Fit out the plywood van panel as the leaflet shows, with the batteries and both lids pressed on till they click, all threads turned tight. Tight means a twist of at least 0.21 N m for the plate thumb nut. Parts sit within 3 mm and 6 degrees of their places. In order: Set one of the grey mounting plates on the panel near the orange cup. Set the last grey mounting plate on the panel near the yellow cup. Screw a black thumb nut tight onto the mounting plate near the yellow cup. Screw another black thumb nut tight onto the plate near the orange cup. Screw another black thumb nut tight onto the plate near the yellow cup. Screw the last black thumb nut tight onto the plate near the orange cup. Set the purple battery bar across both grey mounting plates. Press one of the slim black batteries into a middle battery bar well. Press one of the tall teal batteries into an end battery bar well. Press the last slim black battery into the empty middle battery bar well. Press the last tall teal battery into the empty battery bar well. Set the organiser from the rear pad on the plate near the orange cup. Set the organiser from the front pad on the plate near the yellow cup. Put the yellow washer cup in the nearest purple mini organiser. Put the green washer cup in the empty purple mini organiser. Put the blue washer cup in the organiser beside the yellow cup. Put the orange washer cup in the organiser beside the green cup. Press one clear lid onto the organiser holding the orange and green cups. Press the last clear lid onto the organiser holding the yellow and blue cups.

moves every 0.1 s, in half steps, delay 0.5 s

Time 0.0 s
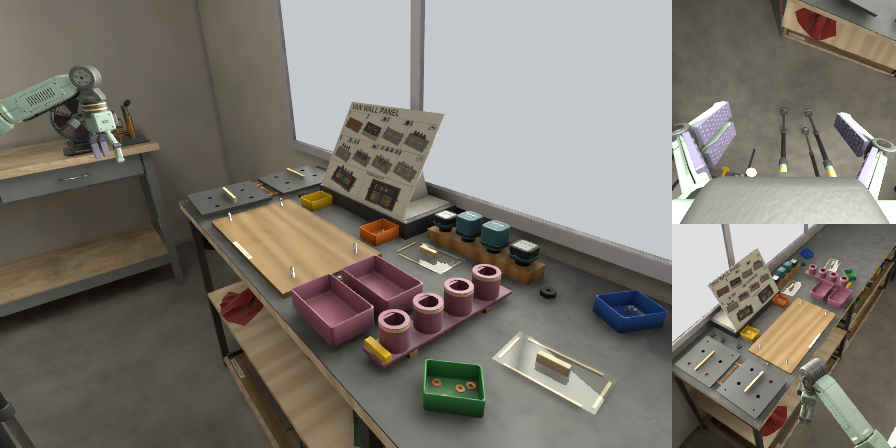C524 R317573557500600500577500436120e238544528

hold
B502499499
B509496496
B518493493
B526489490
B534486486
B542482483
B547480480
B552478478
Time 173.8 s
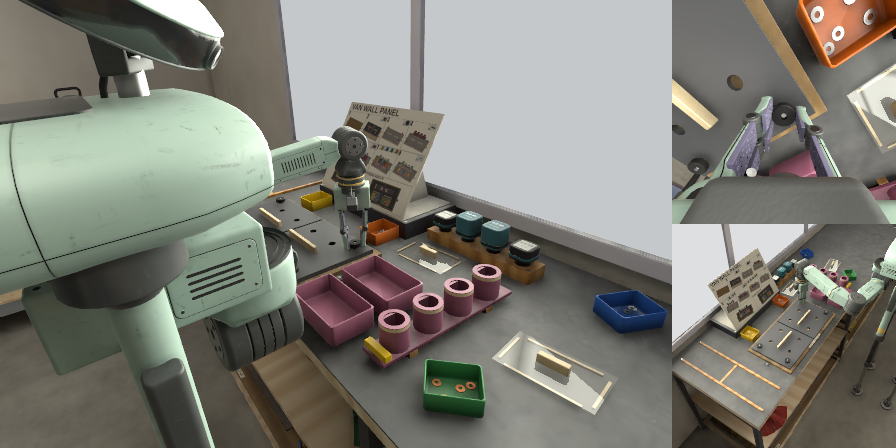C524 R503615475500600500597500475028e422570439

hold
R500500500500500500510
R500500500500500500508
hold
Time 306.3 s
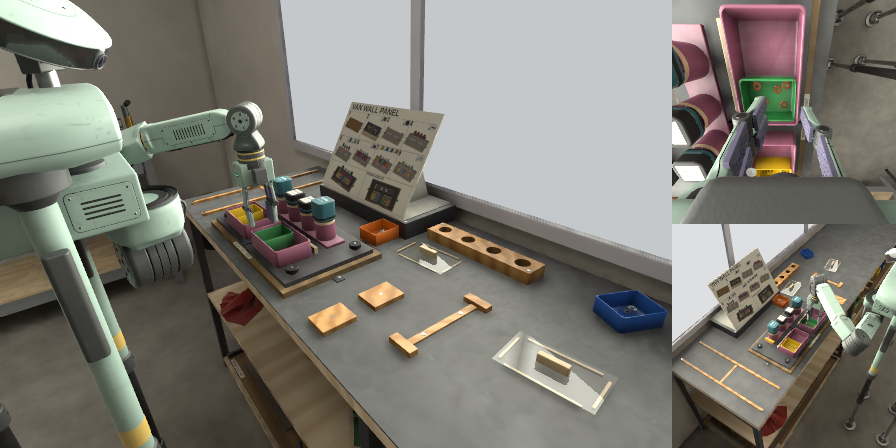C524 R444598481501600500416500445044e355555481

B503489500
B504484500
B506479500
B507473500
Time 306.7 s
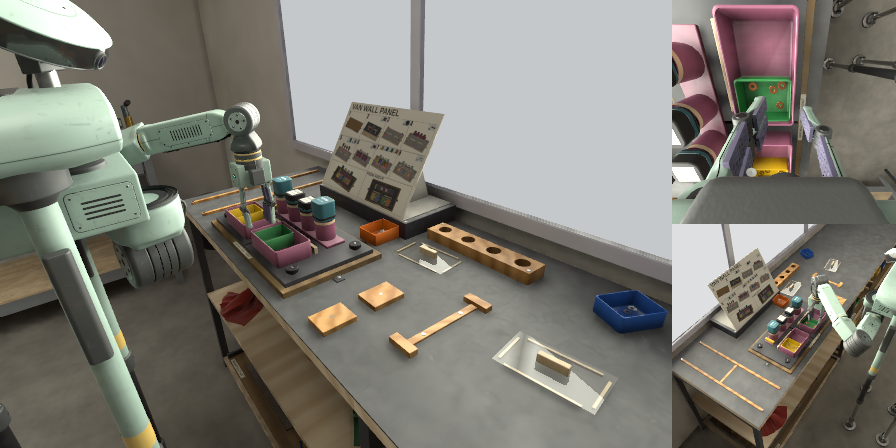C524 R444598481500600500416500445044e355555481

B508469500
B508466500
B509463499
B510460499
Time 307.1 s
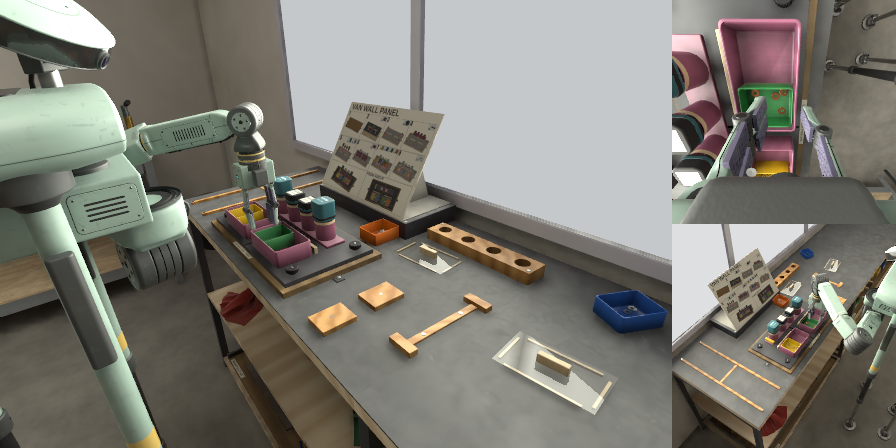C524 R448598478500600500416500445044e360555477

B511459500
B511458500
B511458500
B510460500
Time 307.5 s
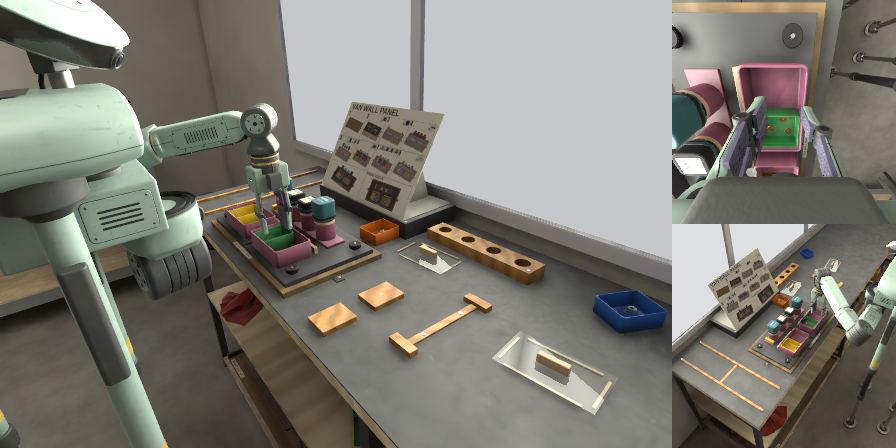C524 R458598468500600500416500445044e371555466

B510460500
B509463500
B508466500
B507470499
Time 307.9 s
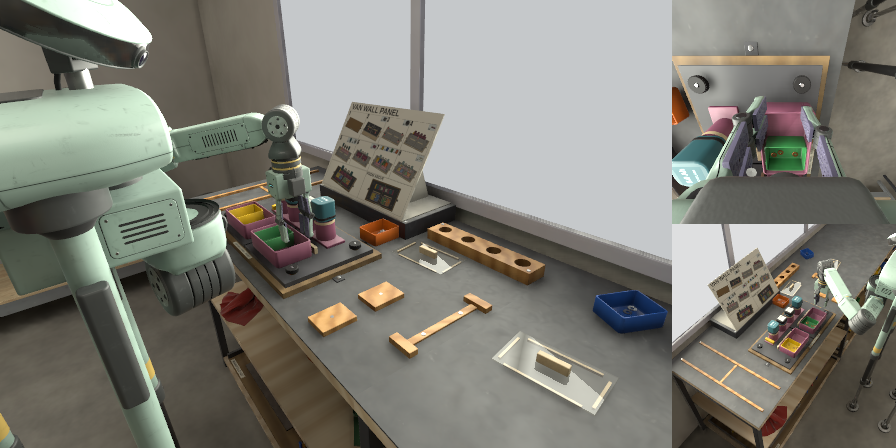C524 R473598456500600500416500445044e386555454

B507474499
B506479500
B504484500
B503489500
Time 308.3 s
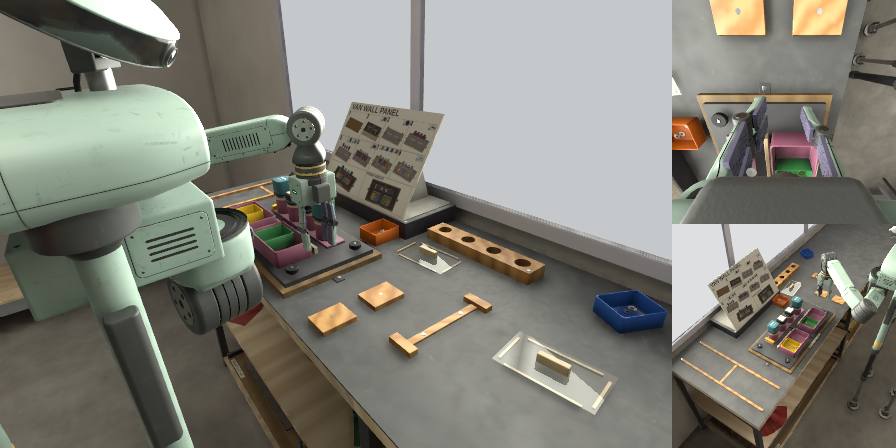C524 R486598444500600500416500445044e398555443

B501494500
hold
hold
hold
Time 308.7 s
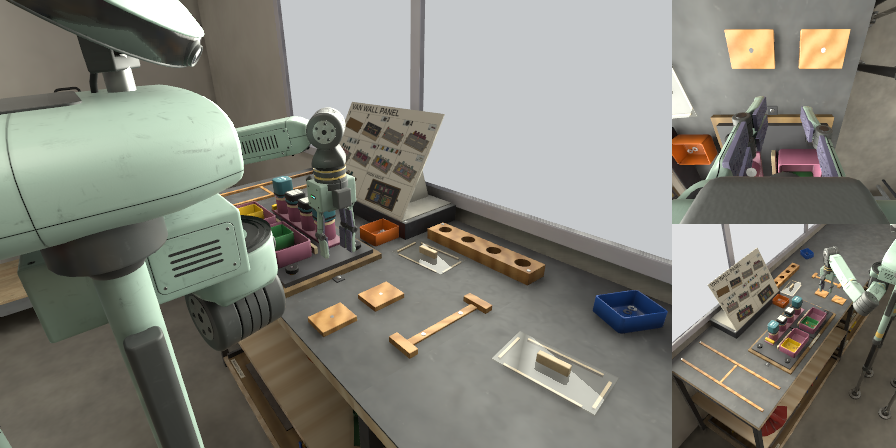C524 R494598436500600500416500445044e406555436

hold
R535502491500504500496
R573504482500508500500
R602508474500510500500
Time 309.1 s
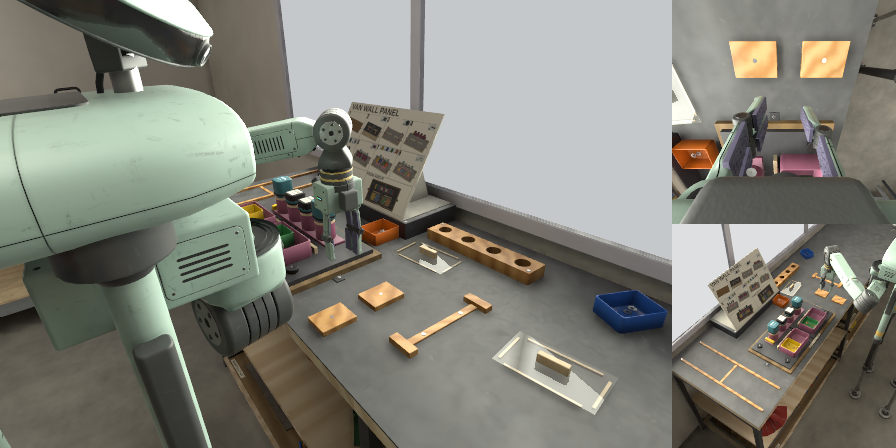C524 R496598435500600500416500445044e407555435

R615508468500510500500
R621508468500512500500e629478543
R623508467502512499500e640512547
R621508468501512497500e638522537
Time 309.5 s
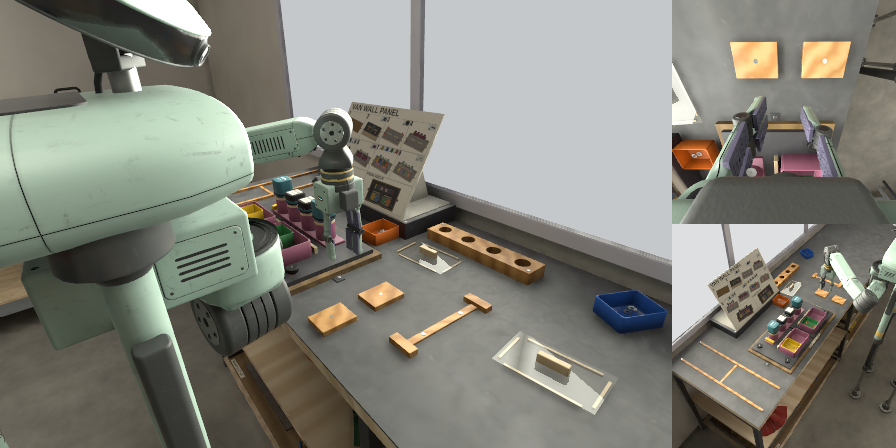C524 R503599433500600500415500448040e414552439

R623508467499512498500e636510518
R623508467499512498500
R625508466501512497500
R624508469501512497500
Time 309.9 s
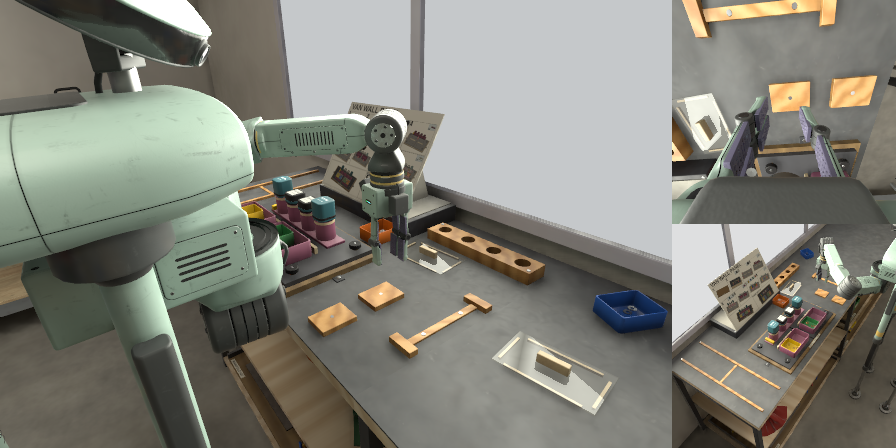C524 R526600428499600500411499454040e443548449

R624508469501512497500
R622508470501512497500
R625508466499512498500
R623508467501512497500
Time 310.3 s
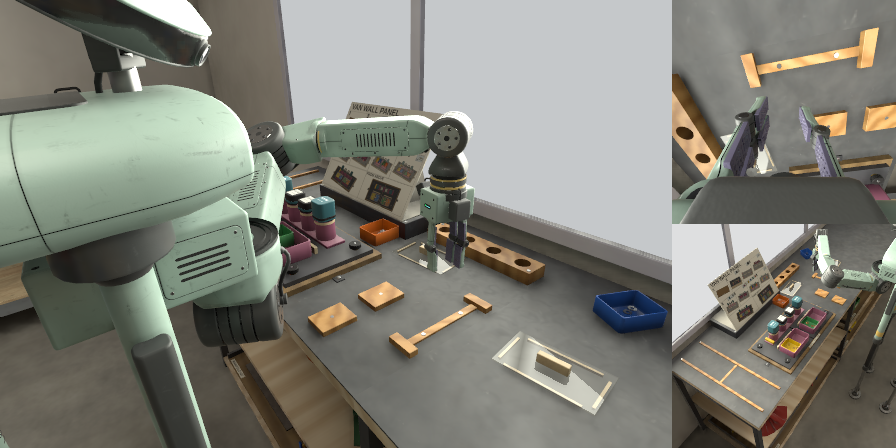C524 R553602421499600499407499463040e472549451

R624508469501512497500
R622508470501512497500
R616510472501512497500
R607508471501510497500
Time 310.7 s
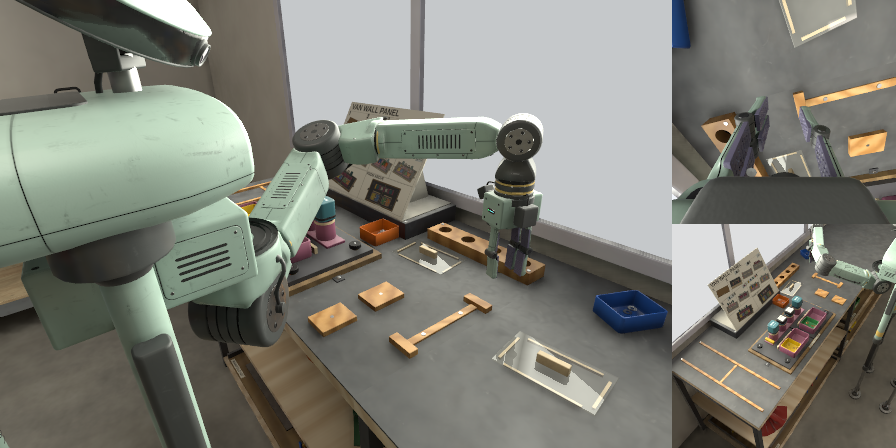C524 R580604414499600500404499471040e499551443

R592508476501508497500
R571506483501508497500
R551504491
R527502497501502497500
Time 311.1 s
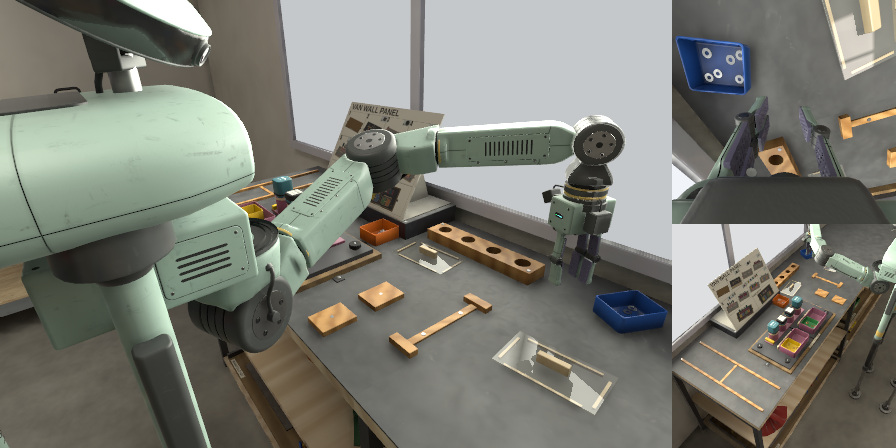C524 R606605407499600499402499480040e523555427

hold
hold
hold
R500524500
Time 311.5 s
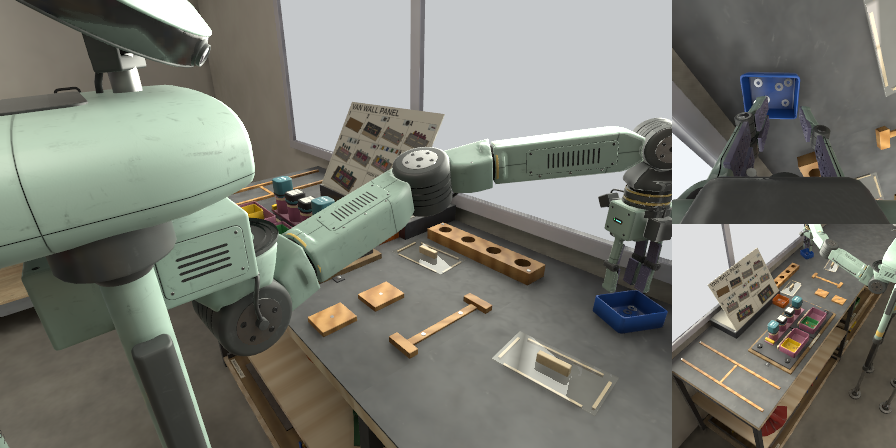C524 R624607402499600500401499486040e537560410

R500548500500502500500
R500554500
R500544500500500500521
R498524501
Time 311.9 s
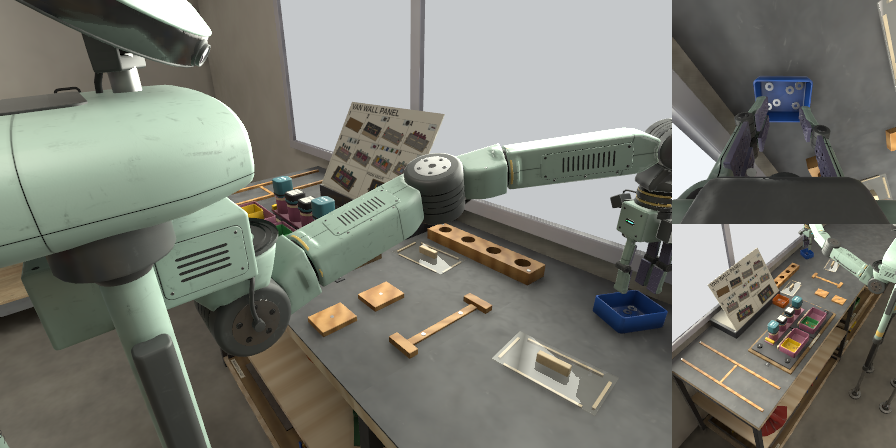C524 R626607402500600500401500487040e537560410

hold
hold
hold
hold
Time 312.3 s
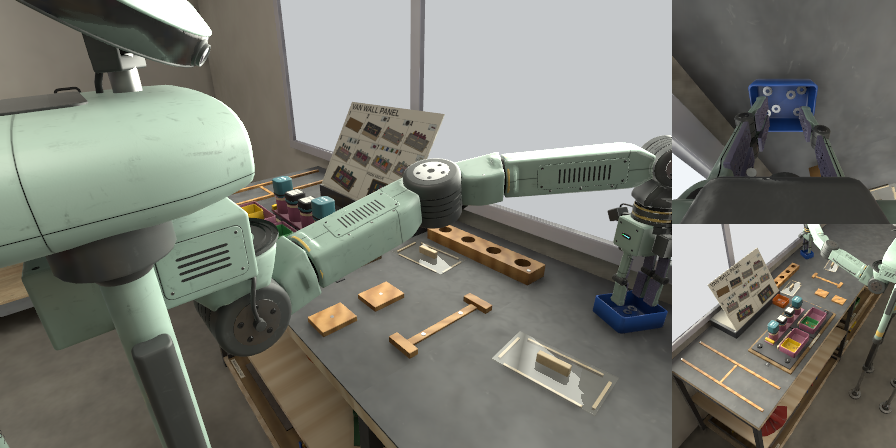C524 R626616402500600500401500487040e537564412

hold
hold
R500468500
R496434502
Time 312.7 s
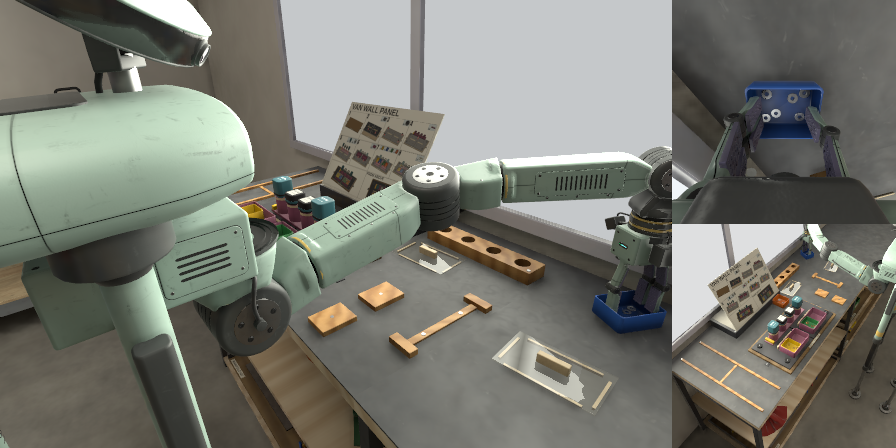C524 R626618402500600500401500487059e537564413

R475414513500498500500
R449416528500496500500
R419438544500494500500
R395466549498494501500
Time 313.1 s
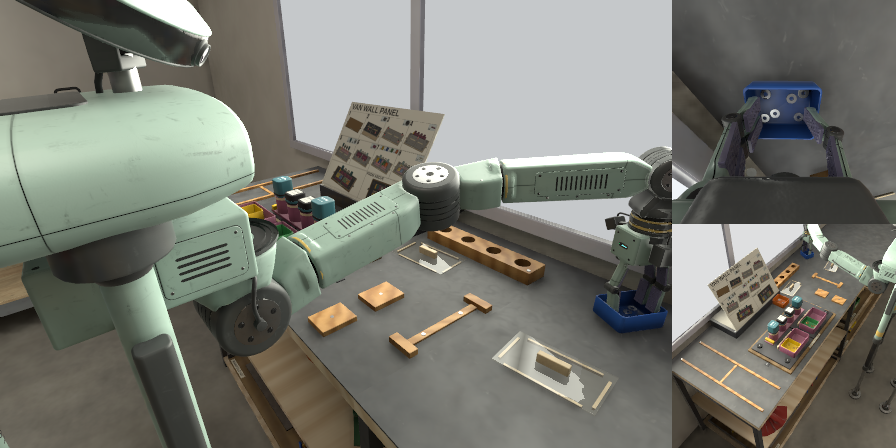C524 R626618402500600500401500487059e537563412

R383484552498494501500
R382490548499492503500
R378490546499492503500
R377490542499492503500
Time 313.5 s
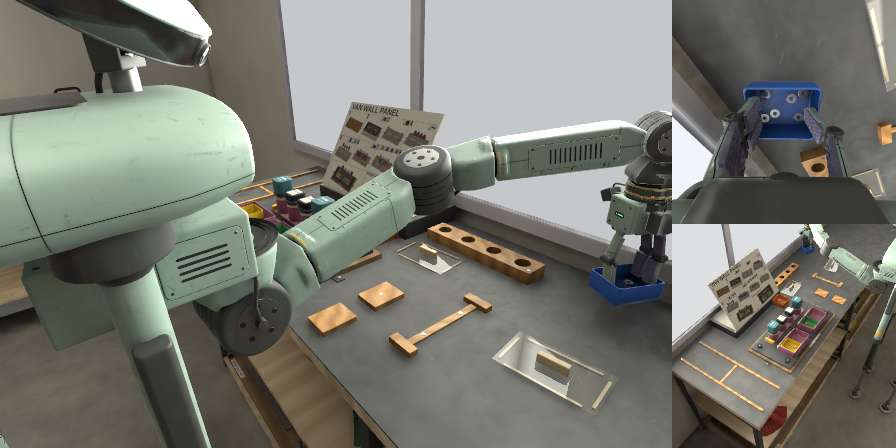C524 R619600406501600500401501485059e528554421

R374492541499492503500
R375492538499492503500e384510550
R375492538499492503500e384522543
R377492537499494503500e383516531
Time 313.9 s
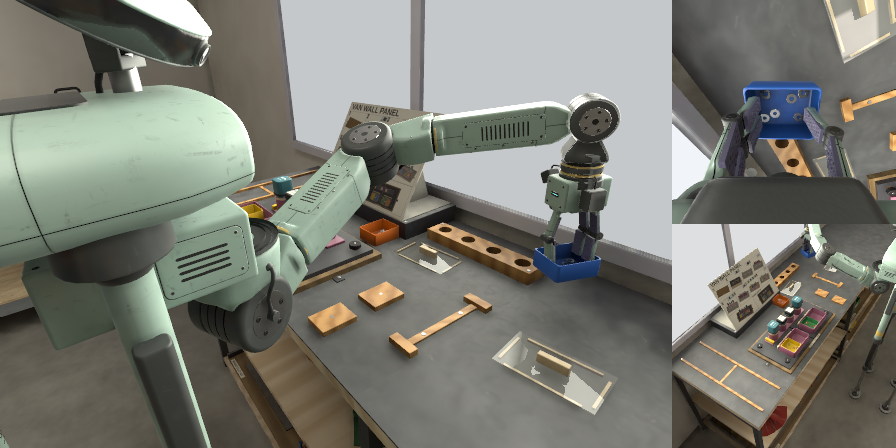C524 R594596416501600500402501480059e503548439

R377492537499494503500e379506517
R375492538499492503500e373506509
R377492537499492503500e375508497
R377492537499492503500e369502484
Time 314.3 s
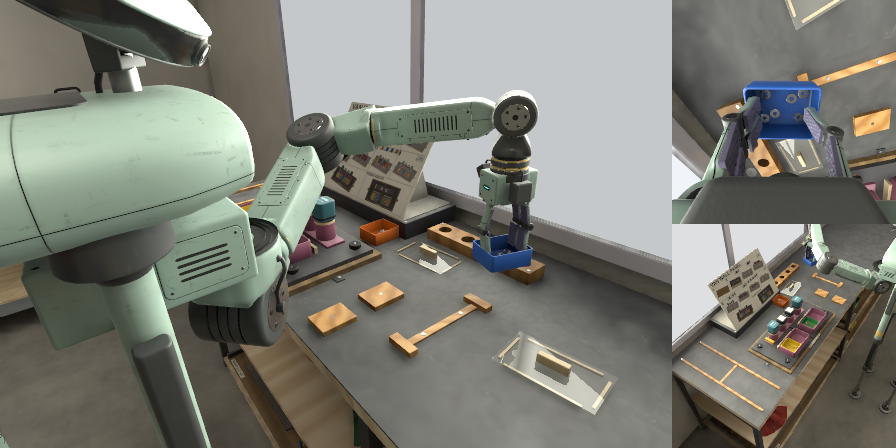C524 R567594425501600500403501474059e477548450

R376492540498492501500e369506473
R375492545498492501500e374518469
R376496546499492503500
R382498548499492503500e390516451
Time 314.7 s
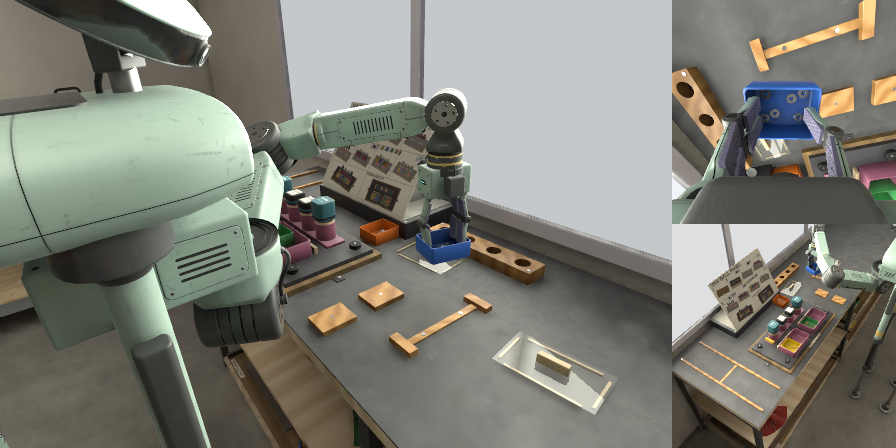C524 R540592432501600500405501469059e450550451

R381498553501492502500e390496432
R383498557501494502500e401494427
R387500561501494502500e416498430
R393502565500492500500e432494431
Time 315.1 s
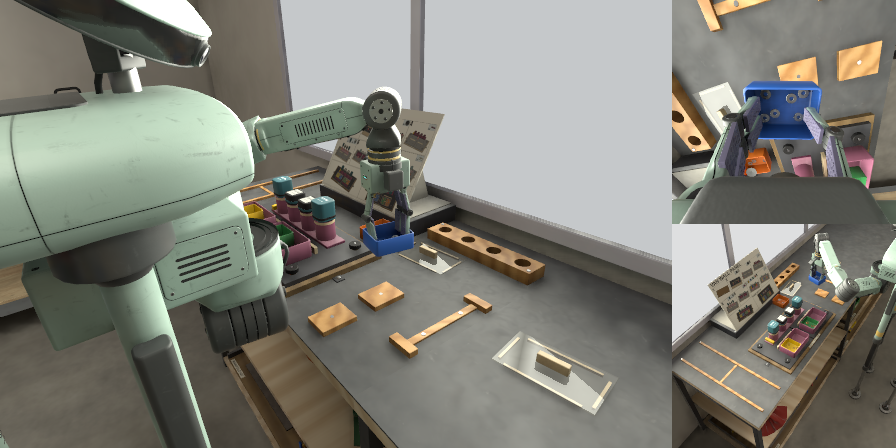C524 R510591442501600500407501463059e422553444

R394504572501492502500
R398504576499492503500e464498457
R404506585501492502500e475490463
R408506589501492502500e485498480
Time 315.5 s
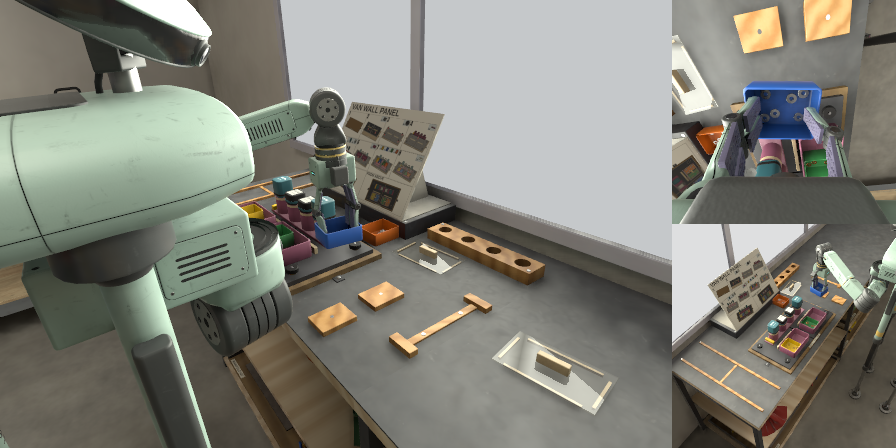C524 R488591452500600500409500459059e401554429

R414506593501492502500e496510502
R422508598503494501500
R429508604503494501500
R437506603501494502500
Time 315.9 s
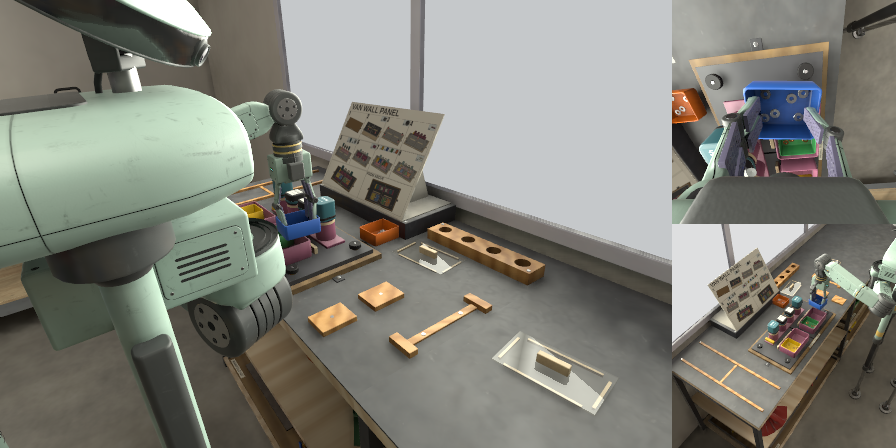C524 R465591468500600499412500453059e392553418

R448508596501494502500
R458510585503494501500
R473516564
R486522543
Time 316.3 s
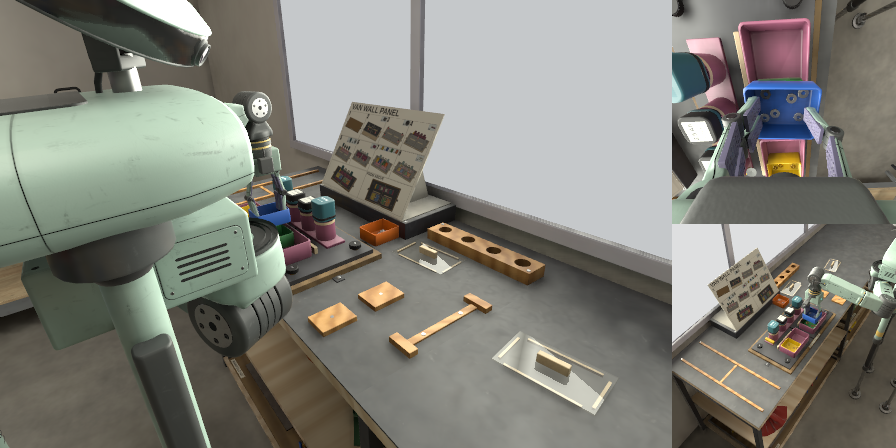C524 R446593489500600499414500449059e393555421

R495518524
hold
hold
hold
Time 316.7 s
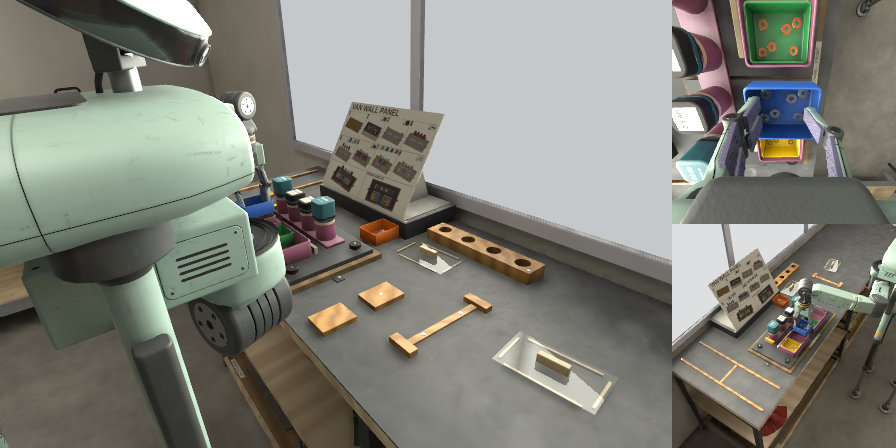C524 R434595508500600499417500445059e399557429

hold
hold
R500502500
R500506500
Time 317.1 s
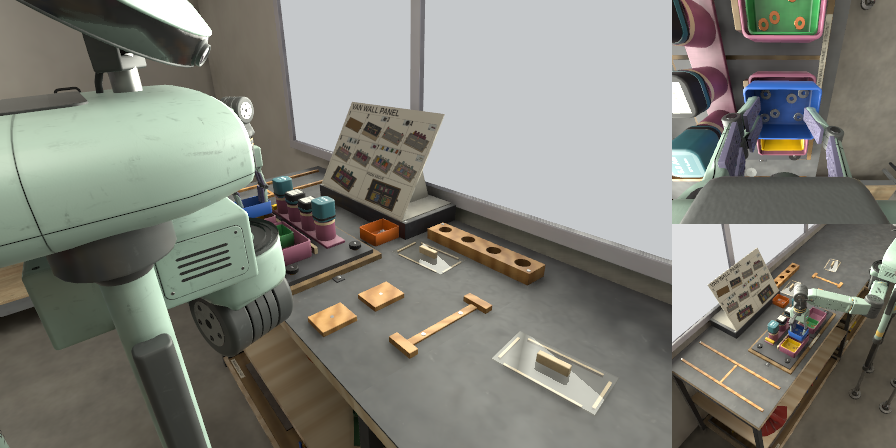C524 R433598512500600500416500445059e400558431

R500510500500502500500
R500510500
R500510500
R500510500
R500510500
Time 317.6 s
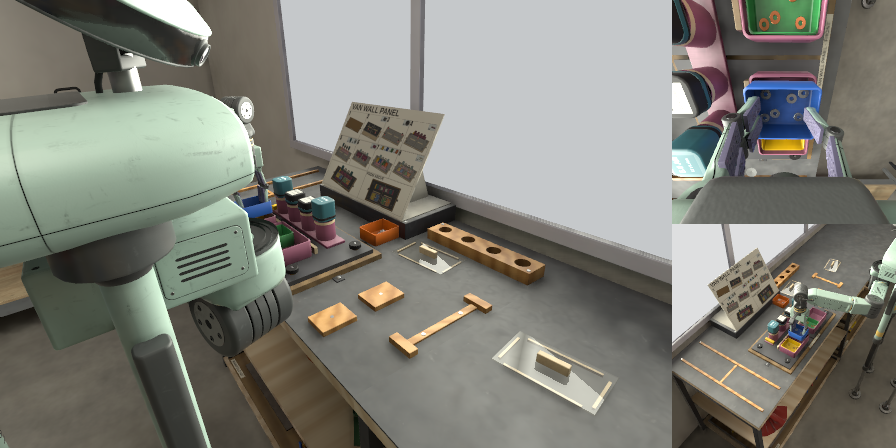C524 R433598512500600500416500445059e400558430

R500510500
R500510500
R500512500
R500510500
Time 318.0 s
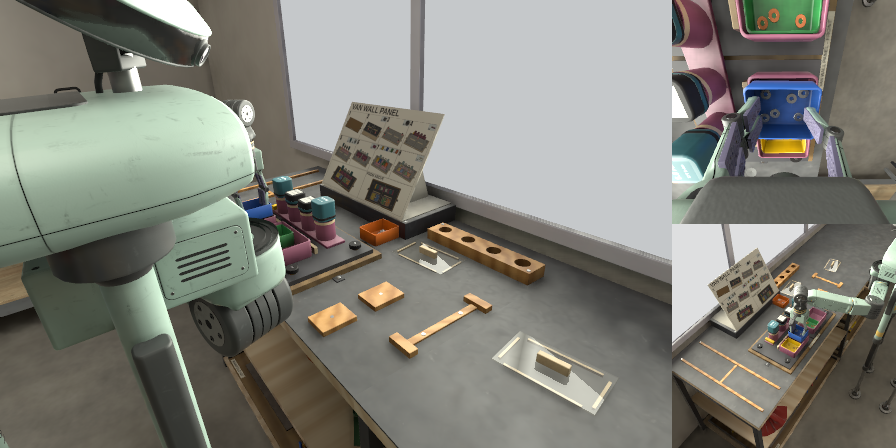C524 R433600512500600500416500446059e400560430

R500510500
R498510501
R498510501
R500510500
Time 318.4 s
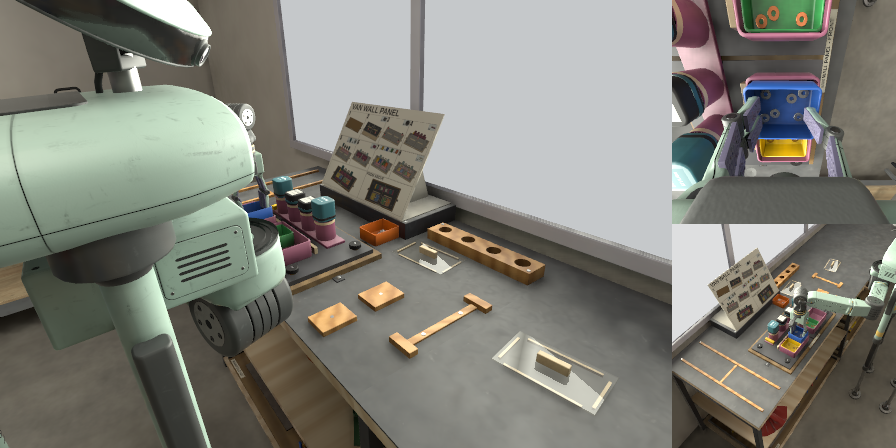C524 R433603512500600500416500446059e399561430

R500510500
R500510500
R502510499
R502510499
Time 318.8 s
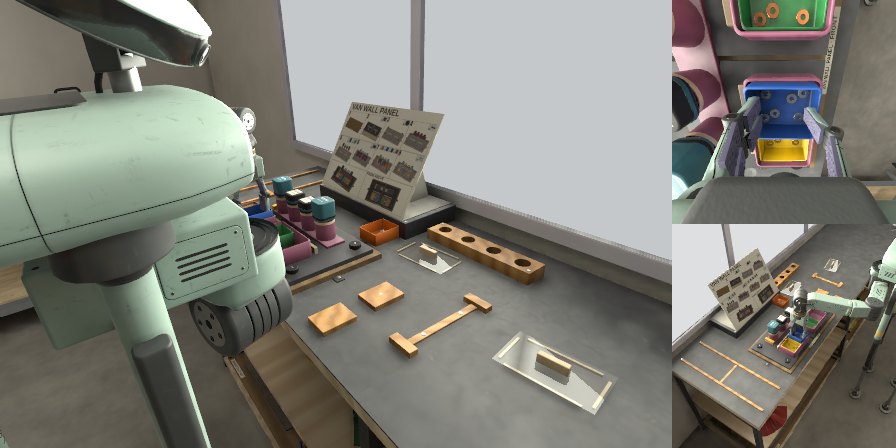C524 R433605512500600500416500446059e399562430

R500510500
R500510500
R500510500
R500508500
